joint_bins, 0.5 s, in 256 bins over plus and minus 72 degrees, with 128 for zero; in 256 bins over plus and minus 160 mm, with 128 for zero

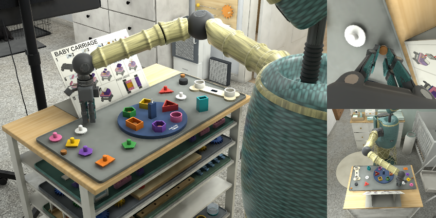R joints 102 35 66 80 104 75 13, 887 -182 37, 0 1 -100, 47 -88 0, 21. Torso joints 542. Base. Camera -17 1060 871, 37 -80 -47, -91 -41 -2

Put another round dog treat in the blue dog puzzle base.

138 135 131 137 131 138 131 41 128 128 128 128
